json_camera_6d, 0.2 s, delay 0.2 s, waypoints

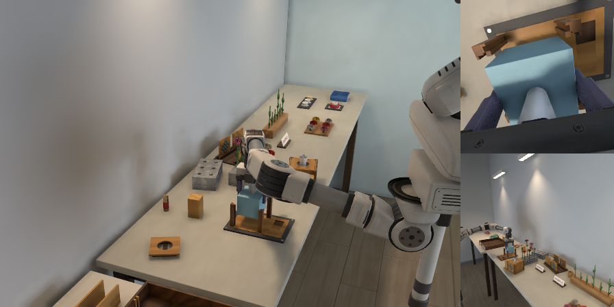R 78 157 1706, -1 92 40, 93 16 -33, 83. Base. Camera 1742, 2 -91 -40
{"arm": {"position": [0.078, 0.157, 1.706], "rotation": [0.367, -0.367, 0.855, 0.930, 0.158, -0.332], "gripper": 0.083}, "base": [0.000, 0.000, 0.000]}

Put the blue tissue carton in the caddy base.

{"arm": {"position": [0.077, 0.197, 1.724], "rotation": [0.367, -0.368, 0.854, 0.930, 0.159, -0.331], "gripper": 0.081}, "base": [0.000, 0.000, 0.000]}
